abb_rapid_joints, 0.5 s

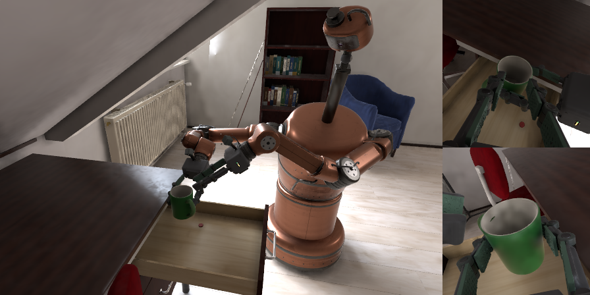R joints -6 79 50 113 -118 43 -153, 731 -534 182, 93 -8 -35, -8 -100 0, 76. L joints 119 -8 -33 59 55 -67 4, 710 -473 260, 20 -79 -58, -97 -24 -1, 40. Torso joints 17. Camera 1453 -246 742, -89 -18 -42, -20 98 1
T_ROB_R: MoveAbsJ [-6.4,79.4,49.8,113.0,-118.0,42.6,-152.8], vmax, fine, tool0;
T_ROB_R: g_MoveTo 76.0;
T_ROB_L: MoveAbsJ [118.9,-7.9,-33.1,59.3,55.3,-67.2,3.8], vmax, fine, tool0;
T_ROB_L: g_MoveTo 39.7;
Set_torso [16.9];

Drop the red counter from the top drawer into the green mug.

T_ROB_R: MoveAbsJ [-6.5,79.4,50.0,113.1,-118.1,42.7,-152.7], vmax, fine, tool0;
T_ROB_R: g_MoveTo 67.6;
T_ROB_L: MoveAbsJ [109.8,-5.2,-38.6,75.7,56.4,-83.6,8.7], vmax, fine, tool0;
